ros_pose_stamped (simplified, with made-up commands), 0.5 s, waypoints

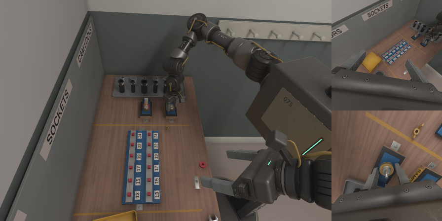R 313 -499 56, 0 0 -100, 93 36 0, 45. L 472 62 515, 47 -63 -62, -88 -40 -26, 110. Base. Camera 689 191 935, -29 -58 -76, -93 36 7
right_pose: {position: {x: 0.3131, y: -0.4991, z: 0.0558}, orientation: {x: 0.566, y: 0.824, z: 0.000, w: 0.000}}
right_gripper: {position: 0.0448}
left_pose: {position: {x: 0.4720, y: 0.0622, z: 0.5154}, orientation: {x: 0.725, y: -0.535, z: 0.414, w: 0.126}}
left_gripper: {position: 0.1100}
base: {forward: 0.0000, left: 0.0000, turn_left: 0.000}

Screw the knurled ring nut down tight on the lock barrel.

right_pose: {position: {x: 0.3132, y: -0.4993, z: 0.0554}, orientation: {x: 0.565, y: 0.825, z: 0.000, w: 0.000}}
right_gripper: {position: 0.0288}
base: {forward: 0.0001, left: 0.0000, turn_left: 0.000}
